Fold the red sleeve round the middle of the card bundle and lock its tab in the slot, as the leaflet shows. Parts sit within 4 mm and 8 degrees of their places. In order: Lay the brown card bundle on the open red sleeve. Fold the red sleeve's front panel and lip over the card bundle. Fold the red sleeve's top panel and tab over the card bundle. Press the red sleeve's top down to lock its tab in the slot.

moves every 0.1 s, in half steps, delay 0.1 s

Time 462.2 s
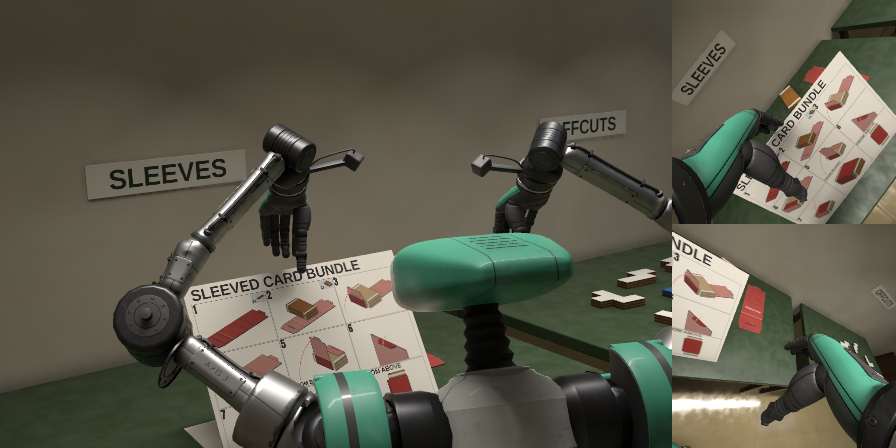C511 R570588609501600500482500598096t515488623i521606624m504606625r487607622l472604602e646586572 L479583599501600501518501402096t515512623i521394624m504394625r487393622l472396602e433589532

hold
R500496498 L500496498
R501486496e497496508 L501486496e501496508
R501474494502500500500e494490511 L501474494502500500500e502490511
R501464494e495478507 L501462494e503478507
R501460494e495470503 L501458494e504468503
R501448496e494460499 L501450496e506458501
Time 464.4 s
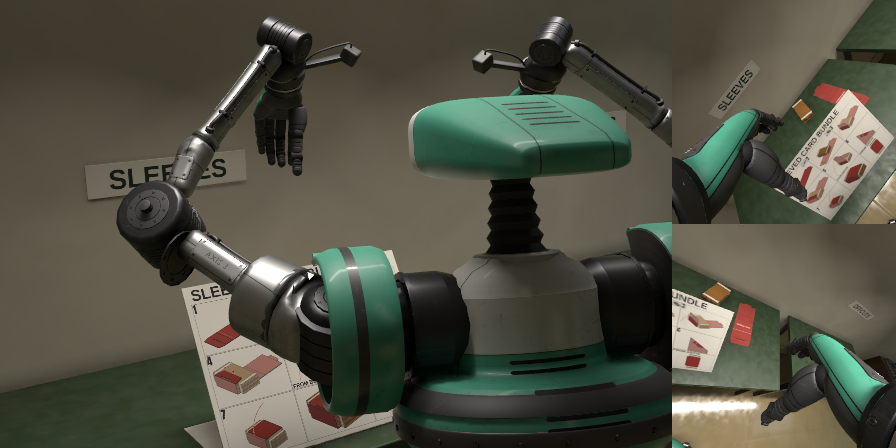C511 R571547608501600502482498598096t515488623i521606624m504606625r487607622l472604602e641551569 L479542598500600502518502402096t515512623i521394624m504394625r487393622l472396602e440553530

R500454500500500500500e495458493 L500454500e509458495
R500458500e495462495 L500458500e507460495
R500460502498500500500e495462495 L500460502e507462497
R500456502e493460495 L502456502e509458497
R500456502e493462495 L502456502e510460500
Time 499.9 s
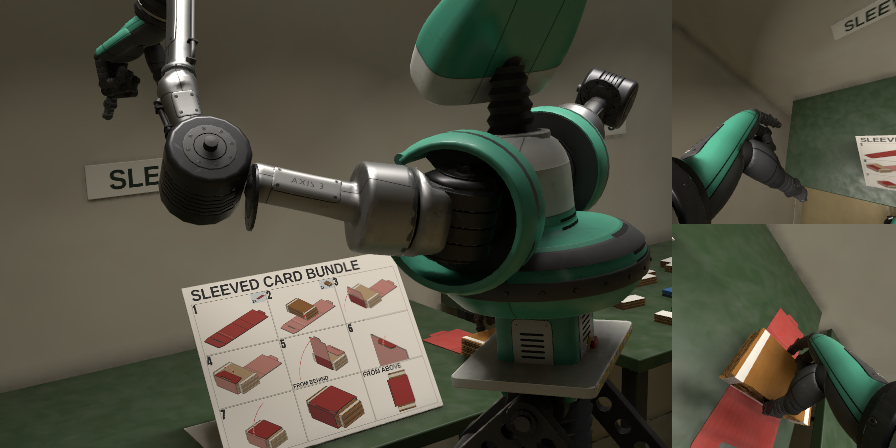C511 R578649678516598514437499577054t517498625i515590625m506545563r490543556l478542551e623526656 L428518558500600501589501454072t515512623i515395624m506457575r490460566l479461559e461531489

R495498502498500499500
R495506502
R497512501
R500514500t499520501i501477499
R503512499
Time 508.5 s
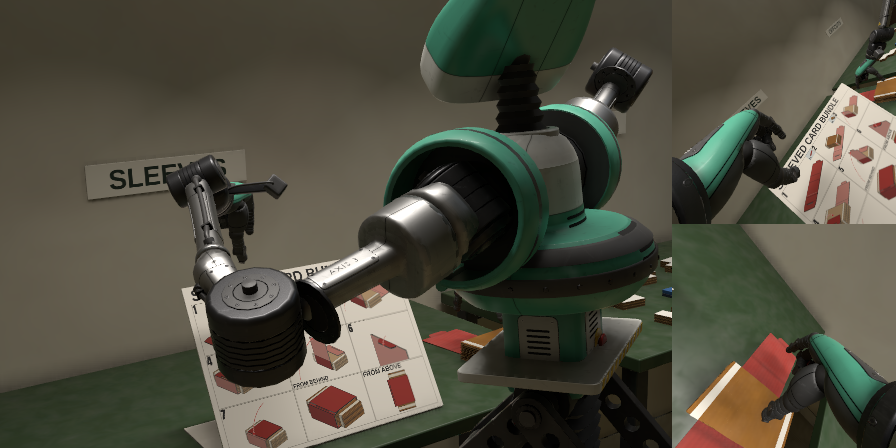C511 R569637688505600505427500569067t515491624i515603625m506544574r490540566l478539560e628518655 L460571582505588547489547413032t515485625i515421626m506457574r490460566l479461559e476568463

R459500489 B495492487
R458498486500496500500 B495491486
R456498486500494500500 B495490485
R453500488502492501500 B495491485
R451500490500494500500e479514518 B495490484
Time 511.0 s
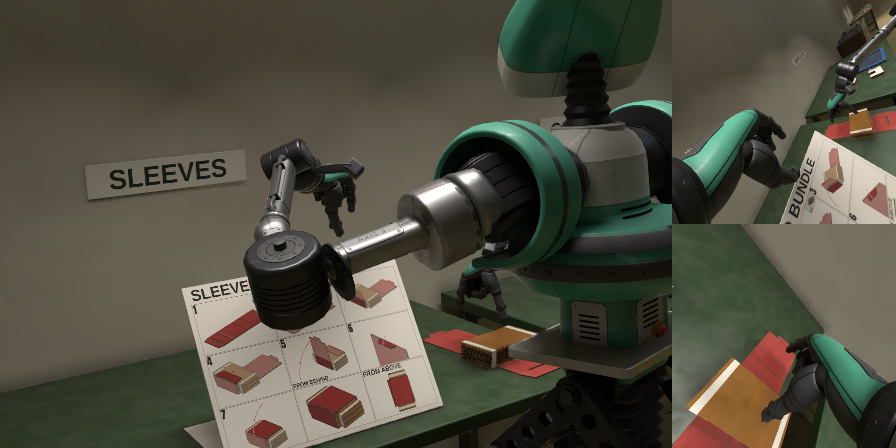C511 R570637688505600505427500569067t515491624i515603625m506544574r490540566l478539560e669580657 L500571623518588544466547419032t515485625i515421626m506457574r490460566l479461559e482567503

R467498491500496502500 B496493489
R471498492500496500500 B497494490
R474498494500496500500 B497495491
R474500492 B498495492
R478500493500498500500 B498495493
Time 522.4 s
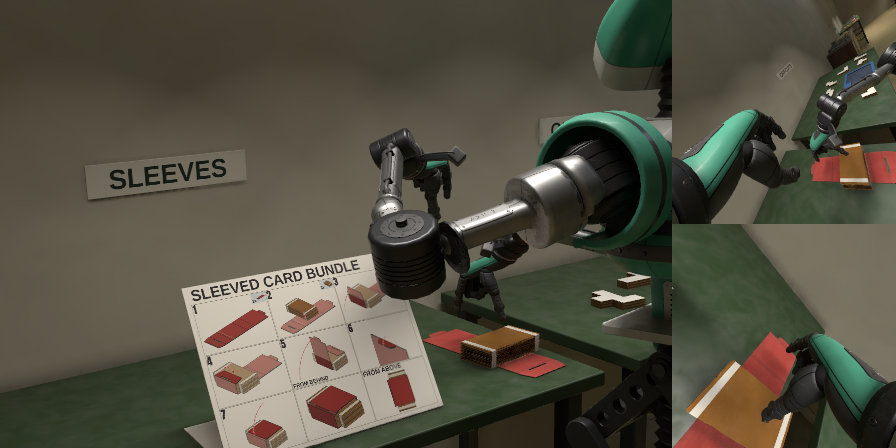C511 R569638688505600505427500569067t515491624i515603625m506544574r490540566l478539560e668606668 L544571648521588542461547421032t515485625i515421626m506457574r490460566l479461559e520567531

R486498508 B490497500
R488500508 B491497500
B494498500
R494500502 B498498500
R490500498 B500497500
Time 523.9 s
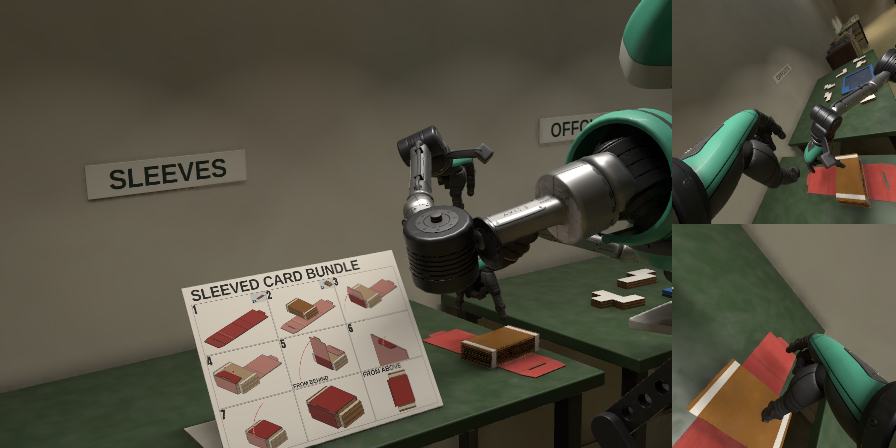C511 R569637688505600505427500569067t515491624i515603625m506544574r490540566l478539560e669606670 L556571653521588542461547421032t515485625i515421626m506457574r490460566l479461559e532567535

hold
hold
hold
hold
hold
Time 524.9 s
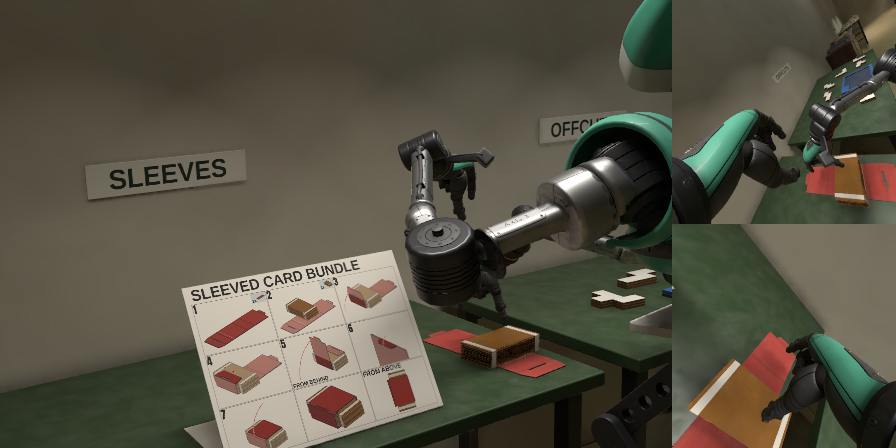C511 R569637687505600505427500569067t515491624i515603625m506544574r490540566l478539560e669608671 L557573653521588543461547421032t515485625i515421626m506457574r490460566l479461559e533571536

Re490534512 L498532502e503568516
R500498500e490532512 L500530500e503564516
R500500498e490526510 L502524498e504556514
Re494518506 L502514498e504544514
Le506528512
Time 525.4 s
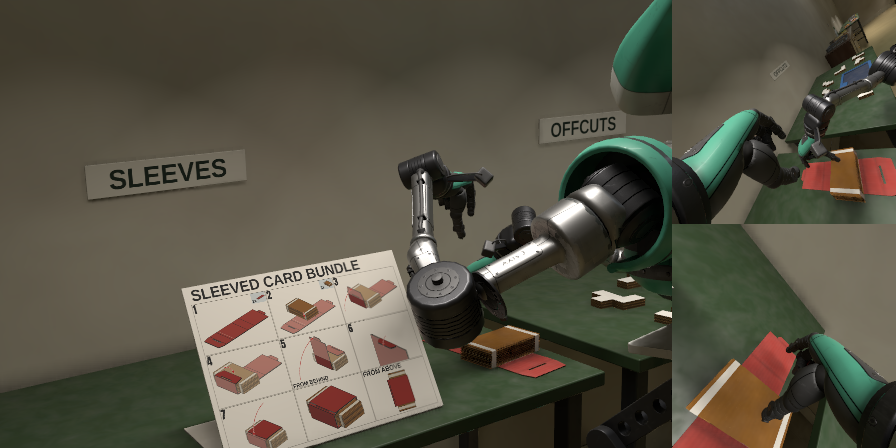C511 R569637688505600505427500569067t515491624i515603625m506544574r490540566l478539560e666615673 L556581653521588543461547421032t515485625i515421626m506457574r490460566l479461559e534588540

hold
hold
hold
L500500500
E503500
E521501
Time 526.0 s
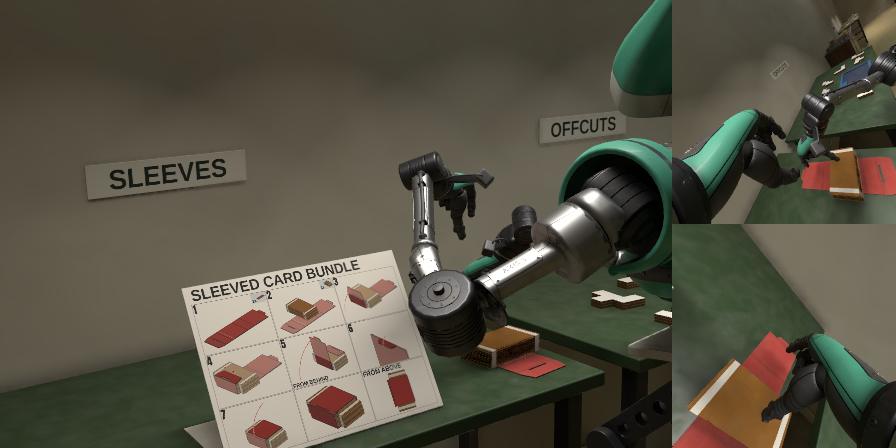C511 R569637687505600505427500569067t515491624i515603625m506544574r490540566l478539560e666616674 L556581653521588543461547421032t515485625i515421626m506457574r490460566l479461559e534591542

E552503
E585505
E609507
E614507
E598507
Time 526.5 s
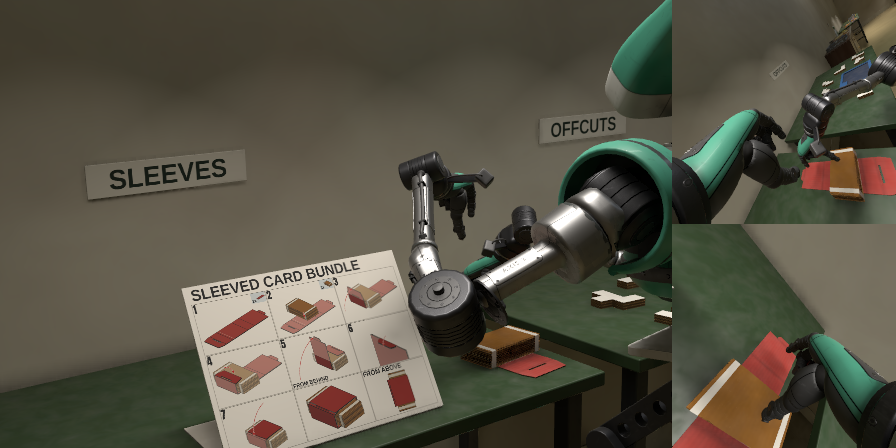C511 R569637687505600505427500569067t515491624i515603625m506544574r490540566l478539560e666616674 L556581653521588543461547421032t515485625i515421626m506457574r490460566l479461559e534591542

E566504
hold
hold
hold
hold
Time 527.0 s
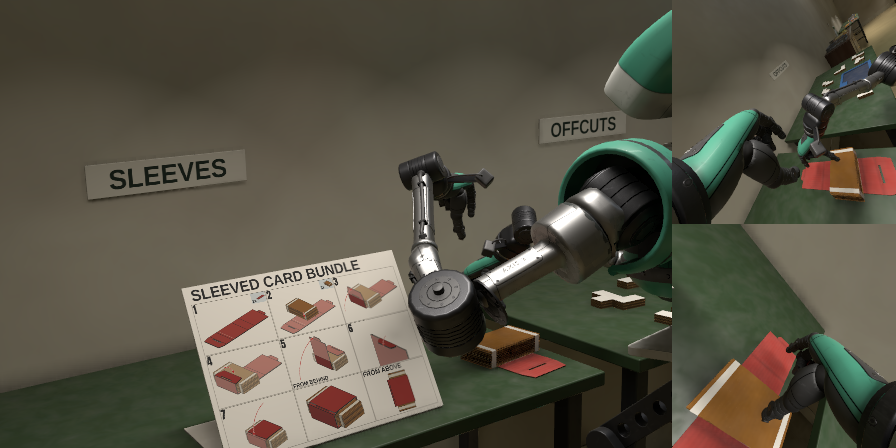C511 R569637687505600505427500569067t515491624i515603625m506544574r490540566l478539560e666616674 L556581653521588543461547421032t515485625i515421626m506457574r490460566l479461559e534591542

hold
hold
R513498490500488500500t500503501i500495501
R526496480500474500500t500509501i500489501
R539494469502464501500t500513499i500485496
R544494463502462501500i500488493 L503500502
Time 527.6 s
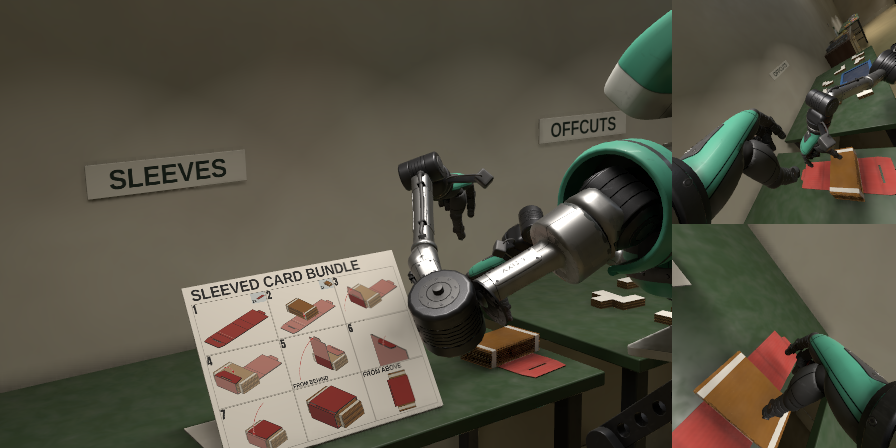C511 R573637685504600506420500560057t515497625i515595626m506544574r490540566l478539560e669617674 L556581653521588543461547421032t515485625i515421626m506457574r490460566l479461559e534591542

R549496457500460500500t500507495i500496496 L506510515
R548498454500460500500t500504494i500497494 L511522531
R548502451500458500500t500504494 L517538546
R546506450500458500500t500503494 L523550556
R546508450500458500500t500505498i500497500m500500499r500500499 L526562561
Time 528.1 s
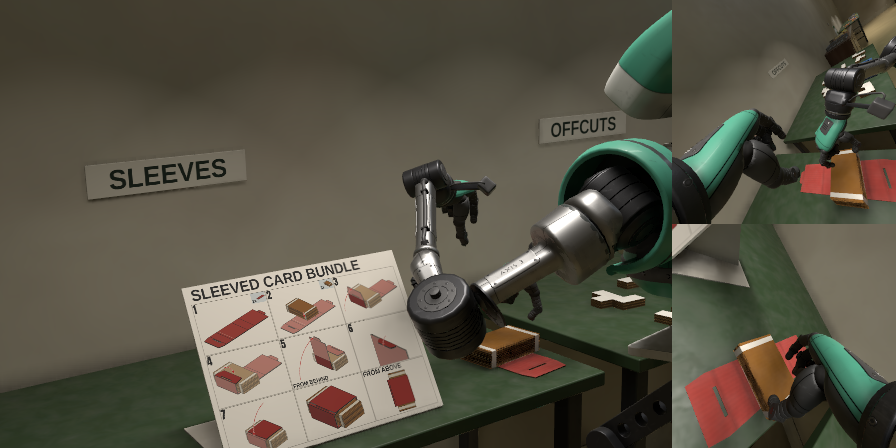C511 R584637673501600508404499528040t515508618i516583616m506544574r490540566l478539560e685616676 L559587660521588542461547421032t515485625i515421626m506457574r490460566l479461559e535594546

R546510450500460500500t499501498i499500500m501500500r500500499 L526570561
R544514450500460500500m501500500r500499500 L524578557
R542518449498458499500t500499499m500500501r500500501 L524582551
R539522449498458499500 L521586544
R538528451499458502500i500501500m499500500 L521588539
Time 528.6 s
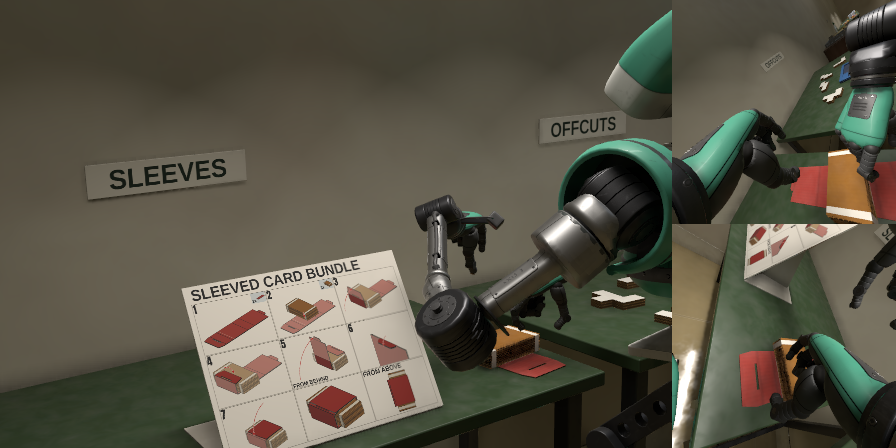C511 R596640661498600508400499492038t515510615i515583616m507544574r490540566l478539560e699613678 L565606674521588542461547421032t515485625i515421626m506457574r490460566l479461559e539603557

R535534454499458502500 L518592532
R532540459500460500500 L518592526500498500500
R524542468500462500500 L517590521
R517542478500466500500 L513584515
R509534489500470500500 L510572510
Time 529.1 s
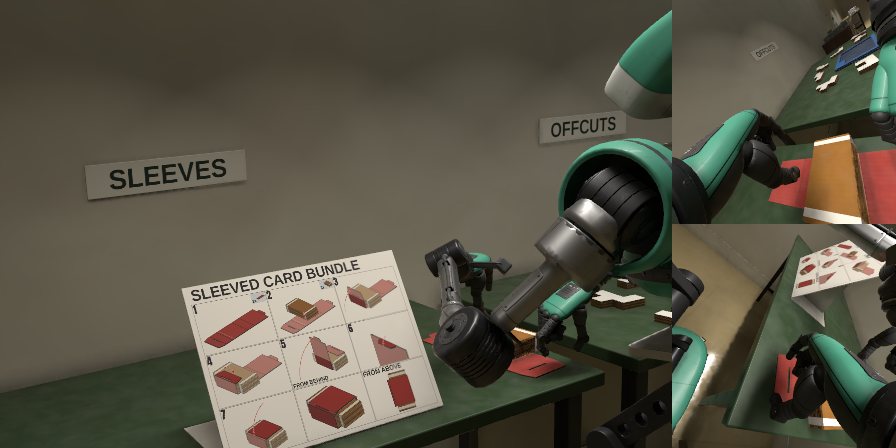C511 R603649650495600507409498458039t515510615i515584616m506544574r490540567l478539560e708609678 L570629682521588542461547421032t515485625i515421626m506457574r490460566l479461559e546611561

R502522494500476500500 L508562509
R501512498500486500500 L504550505
L502540501
L501534498
L501536498
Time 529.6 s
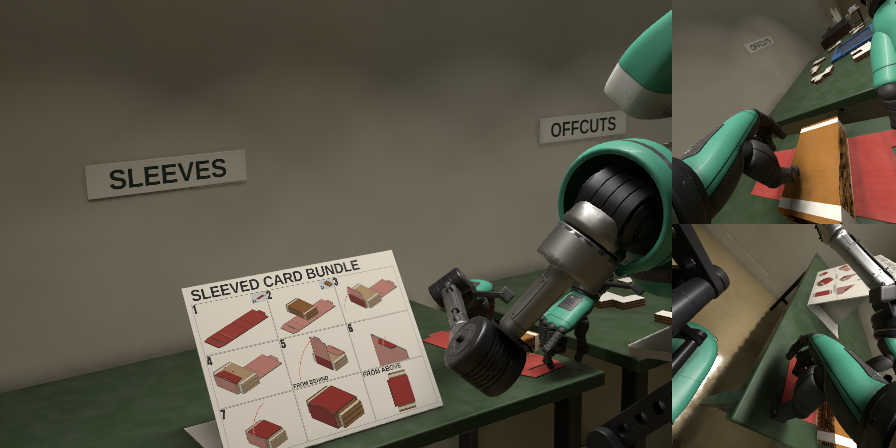C511 R604654649494600507416498445039t515510615i515584616m506544574r490540567l478539560e708608679 L571642683521588543462547421029t515483624i515421626m506457574r490460566l479461559e551615562

L503534500t500506500
L502530501t499511501
Lt499517502
Lt499521503
Lt498525503
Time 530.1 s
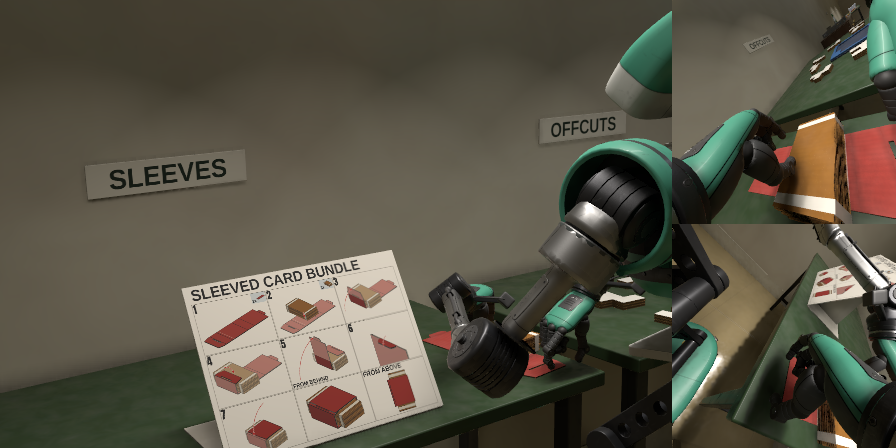C511 R604654649494600507416498446039t515510615i515584616m506544574r490540567l478539560e708608679 L571644683521588543462547421018t516471622i515421626m506457574r490460566l479461559e551616561

Lt498528503
Lt498531502
R498500503 Lt498533501
Lt498535501
Lt498536500
Lt498537499
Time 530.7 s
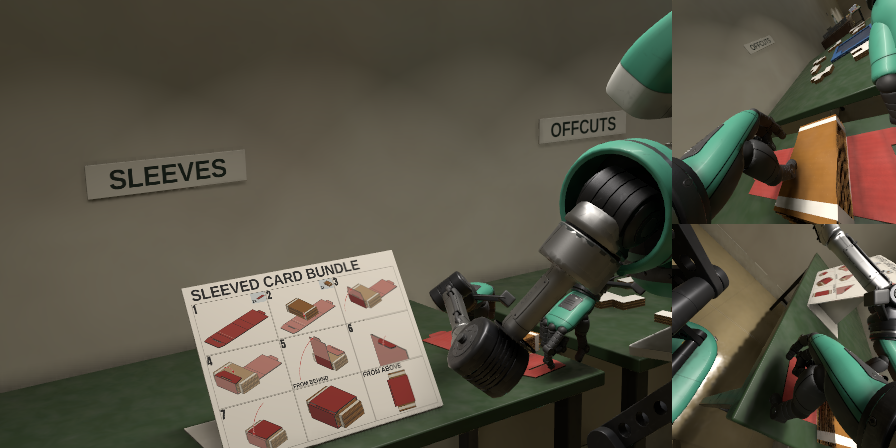C511 R604654649494600507416498446039t515510615i515584616m506544574r490540567l478539560e708608679 L571643684521588543462548421022t516475623i515421626m506457574r490460566l479461559e551616562

Lt498538498
R496510502500502497500 Lt498539497
R494526501503506492500
R492532504505506491500 Lt498536497
R487522513 Lt499534498
R484508518501502498500 Lt499532498
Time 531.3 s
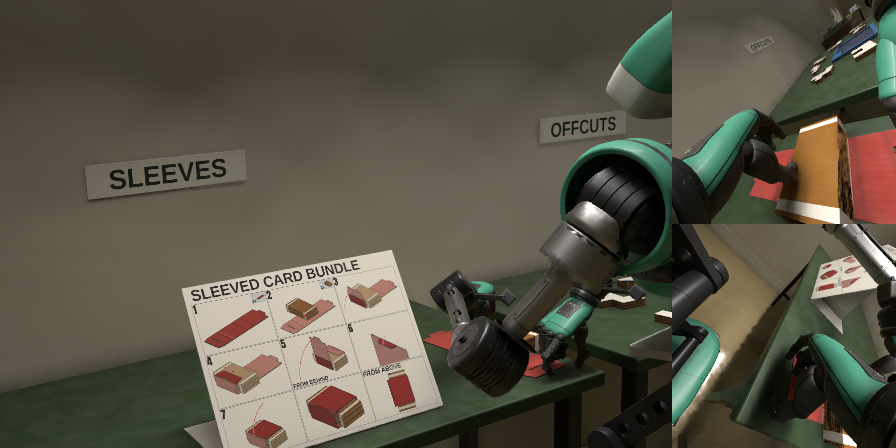C511 R604658649498600508415503448039t515510615i515584616m506544574r490540567l478539560e706610678 L571643684521588543462548421025t516478623i515421626m506457574r490460566l479461559e551616562

R484504521 Lt500530499
R489504517498500503500 Lt500528499
R494500511492500514500 Lt501526499
R498498509488498521500 Lt501524500
R498496509488496521500i499503500 Lt501523500
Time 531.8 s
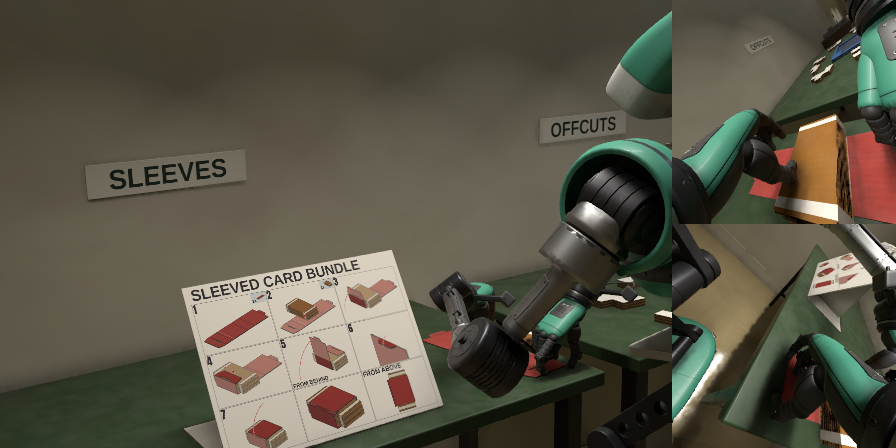C511 R601658652494600506415498448038t515510615i516582616m506544574r490540567l478539560e705610678 L571644684521588543462548421022t516476622i515421626m506457574r490460566l479461559e551616562

R496496512488488519500i499503500 Lt502522501
R492498514488480516500 Lt502521501
R488498516489472514500t499499500
R487498517490466513500i498502500
R487498517491462511500t496499500i499500500 Lt502522502
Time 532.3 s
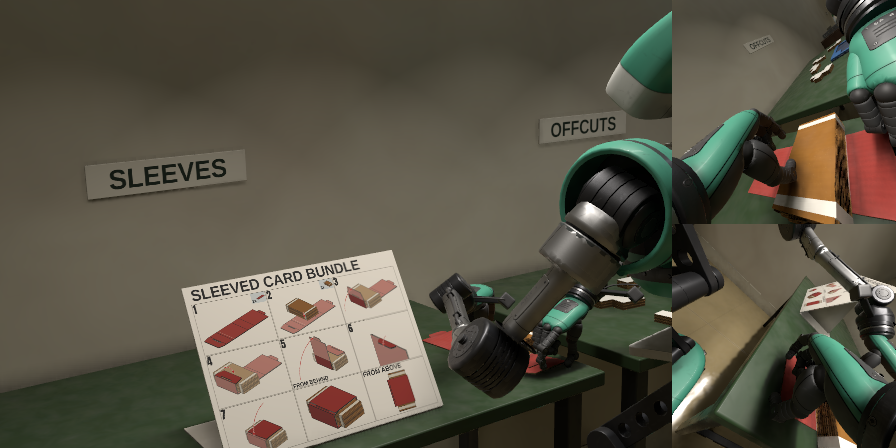C511 R600657653480598494424480438039t518510615i515585616m506544574r490540567l478539560e709606680 L571644684520588543462548421022t516475619i515421626m506457574r490460566l479461559e552616562

R484498518493460509500t493499501i500499500 Lt503521502
R485494513501468508500 Lt504520502
R489484504514484508500 Lt505519502
R494474501524500511500t490501500 Lt506519503
R493468502529508515500t489502499 Lt506518503
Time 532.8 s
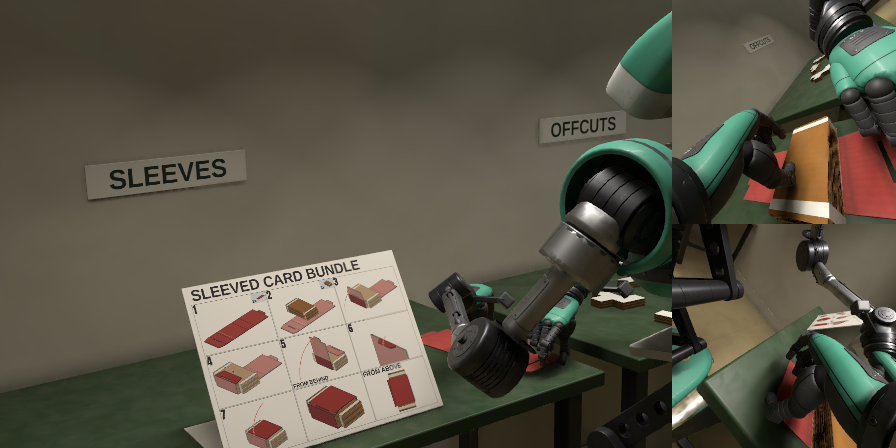C511 R599655654476596488443476421042t521507616i515584616m506544574r490540567l478539560e704606682 L570644684520588543461547421025t515479619i515421626m506457574r490460566l479461559e551616562

R488468509528514516500t488503499
R483468515528518516500
R481470518527520514500t490502499
R481478518524516511500
R481484518519514507500
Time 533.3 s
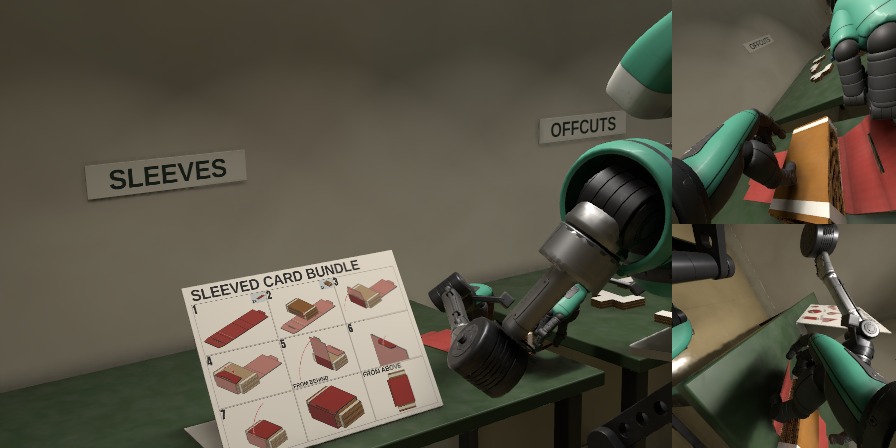C511 R597647656466593515435488425039t514510615i515584616m506544574r490540567l478539560e709603683 L570644684520588543461547421025t515478619i515421626m506457574r490460566l479461559e551616562

R482488517519512505500
R484490518518512503500t496500500
R484492521516512505500t498499500
R484492523518512506500t500499500
R486494525519512507500t501498501
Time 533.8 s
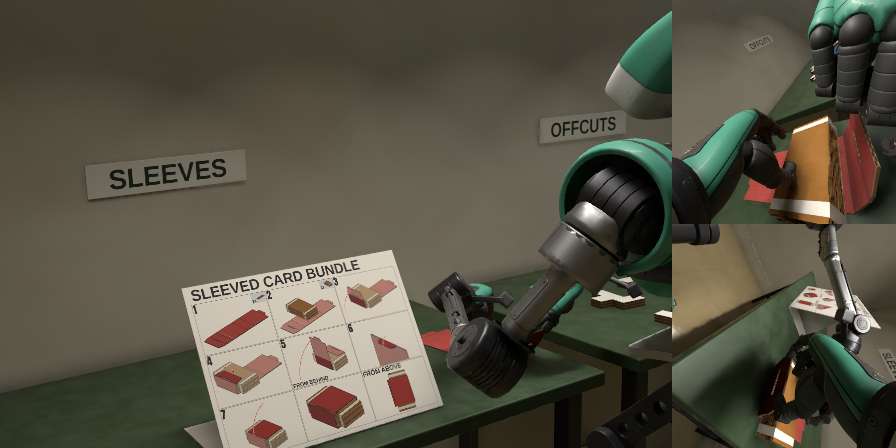C511 R593643661464587534426496432037t510512614i515584616m506544574r490540567l478539560e708606681 L570644684520588543461547421025t516478619i515421626m506457574r490460566l479461559e551616562

R489494534514510505500t502497501
R489494547t502497501 Lt504519502
R491496561503502500500t502498500
R494504564t503500500i500499500
R503512558500500500500
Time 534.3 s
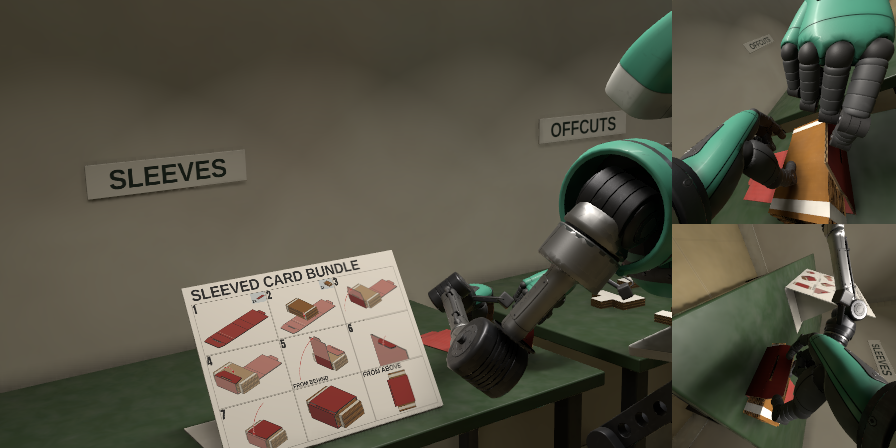C511 R590641671464582544422500437040t512509615i515585616m506544574r490540567l478539560e707606681 L570644684520588543461547421025t516478619i515421626m506457574r490460566l479461559e551616562

R509516547
R512518540
R510520533 Lt504518503
R505522529i499497500 Lt504518503
R498526522
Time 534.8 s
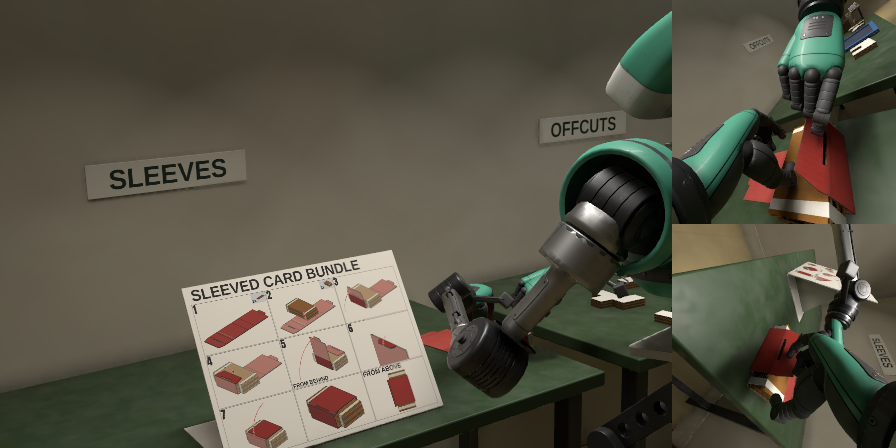C511 R592644681463582544423499437040t515509615i516586616m506544574r490540567l478539560e710601684 L570644684520588543461547421025t515478619i515421626m506457574r490460566l479461559e551616562

R496524515i499495500 Lt504518502
R497520510i500495501
hold
hold
R501510506i501494501
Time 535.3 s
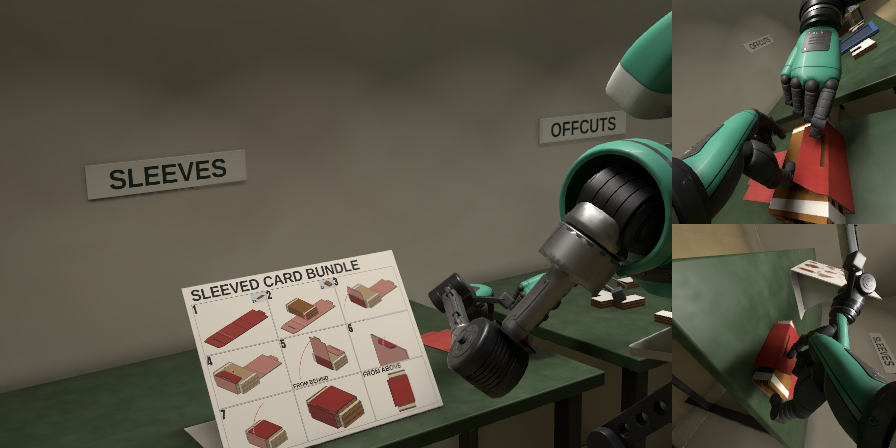C511 R592647683463582544423499437040t515509615i514586615m506544574r490540567l478539560e710602683 L570644683520588543461547421024t515478619i515421626m506457574r490460566l479461559e551616562

hold
Ri502494501 Lt504518503
L504510498t503518503
L504484498
Ri502494501 L502462497500496497500
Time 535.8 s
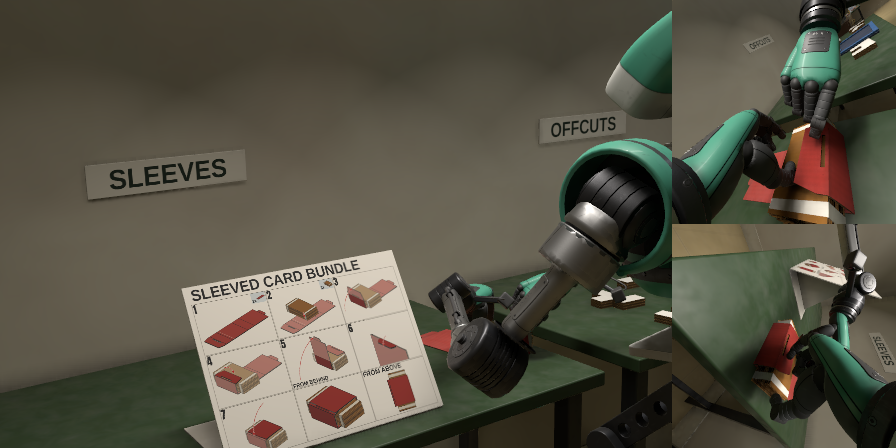C511 R591647684463582544422499437040t515509615i514585616m506544574r490540567l478539560e710602683 L570644683520588543461547421025t515478619i515421626m506457574r490460566l479461559e551616562

L495462491505484491500
L493476487508476486500t499498501e497498462
L495492491506482489500t498491502e475478470
Ri501497501 Lt498490502e452452491
Lt499494502e443440502
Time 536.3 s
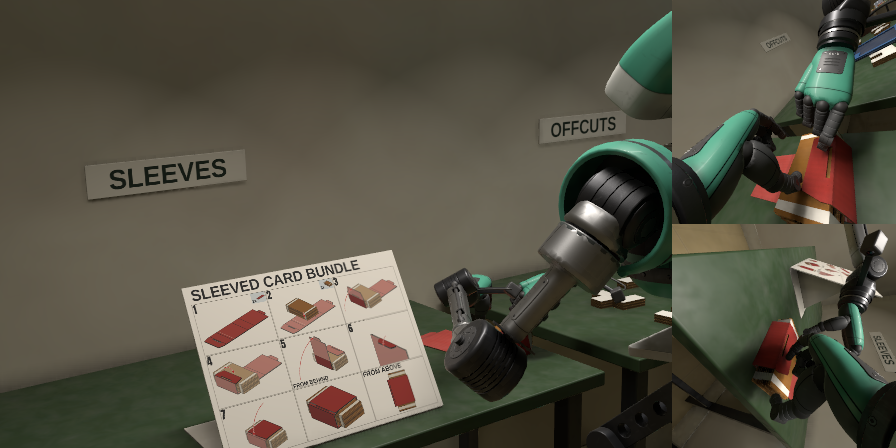C511 R591647684463582544422499437038t515509615i515582616m506544574r490540567l478539560e710602684 L570638681521585548474552418038t516491623i515421626m506457574r490460566l479461559e549614556

Ri502498500 Le448438505
Le453438509
Ri502499500 L500500500e457438513
Le463440515
Le469442517
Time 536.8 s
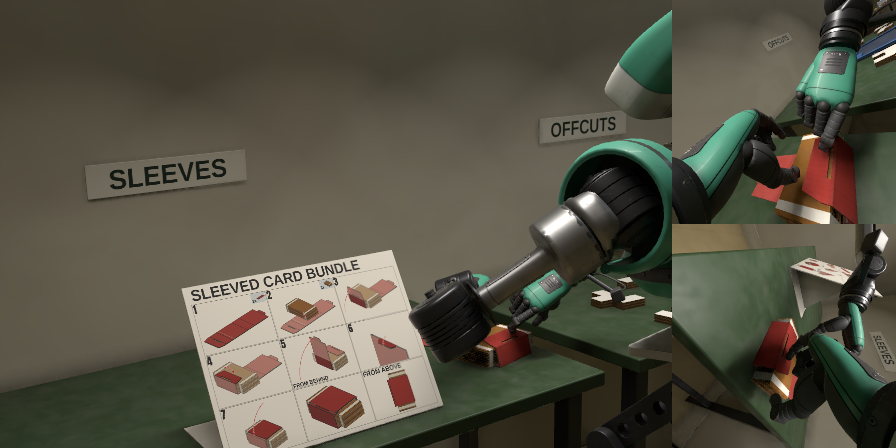C511 R591647684463582544422499437039t515509615i515582616m506544574r490540567l478539560e710602683 L570637682521585548474552419032t515486625i515421626m506457574r490460566l479461559e536598558

Ri501499501 L500500500e474444518
Le478450518
Ri501500501 Le482458517
Ri501500500 Le489468514
Le491476511
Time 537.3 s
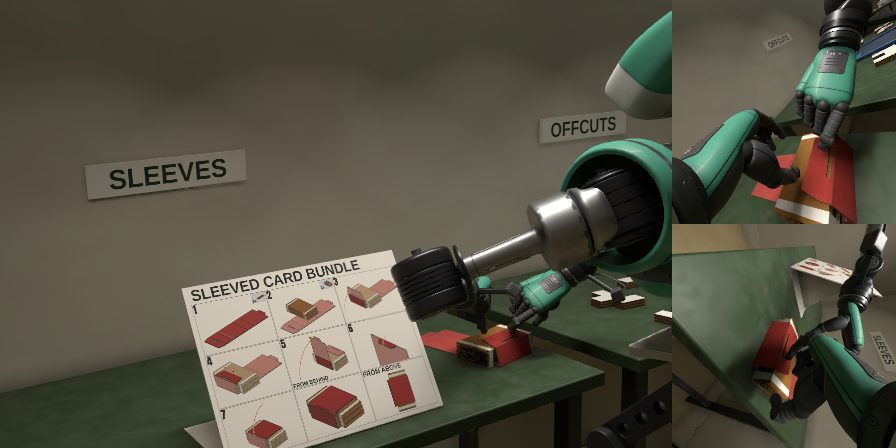C511 R591647684463582544422499437039t515509615i515583616m506544574r490540567l478539560e710602683 L570637682521585548475552419032t515485625i515421626m506457574r490460566l479461559e530585562

L499500502e495482509
Le497488508
L499500502500498500500e498490506
Ri501500501 Le498492503
hold
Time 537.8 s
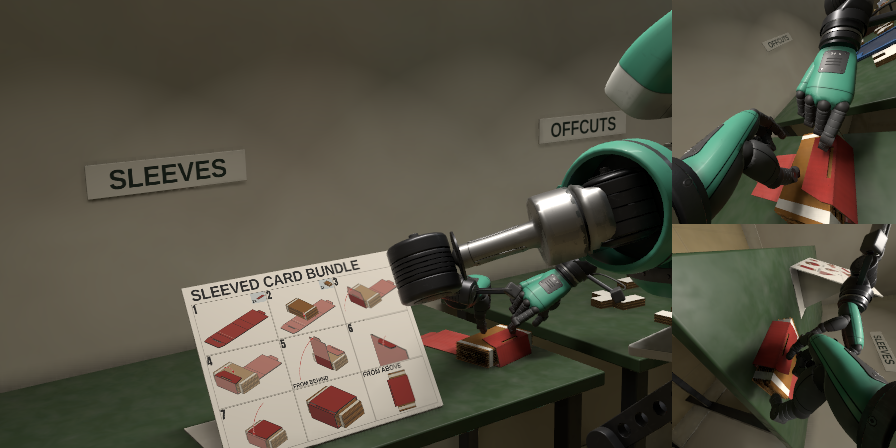C511 R591647684463582544422499437039t515509615i515583615m506544574r490540567l478539560e710602683 L570638682521585548475552419032t515485625i515421626m506457574r490460566l479461559e528581564

hold
hold
L498498496502494497500t500497500i500505500e504516485
Ri501501501 L496494489507480488500e517556455
L493492482509468482500t500496500i500505500
